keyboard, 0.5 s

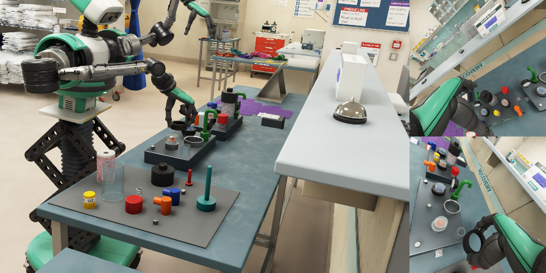R -55 393 1268, 1 100 0, 87 0 50, 52, tips 15 12 124, 24 79 126, 6 79 125, -10 43 56, -22 42 51. L -15 128 1755, 0 100 0, -98 0 21, 96, tips 15 12 123, 21 -106 124, 4 -106 125, -13 -107 122, -28 -104 102. Base. Camera 575, 3 33 95, 100 -8 0

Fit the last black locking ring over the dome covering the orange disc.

R> a24 f32 w87 q15 x15
